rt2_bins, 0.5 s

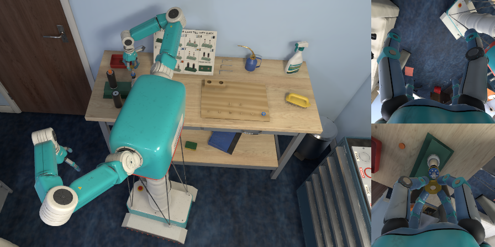R 290 -465 232, 0 1 -100, 0 100 1, 26, tips 0 -19 122, 19 0 123, 0 20 123, -20 0 123. L 291 308 392, 0 1 -100, 1 -100 -1, 126, tips 0 73 123, 73 0 123, 0 -73 123, -73 0 123. Base. Camera -327 734 1552, 12 -55 -83, -97 -26 3

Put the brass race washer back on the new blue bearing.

0 127 129 109 128 128 128 208 128 128 128 128 128 128 128 128 128 128 128 128 128 128 128 128 128 128 0 128 128 128 128 128 128 128 128 128 128 128 128 128 128 128
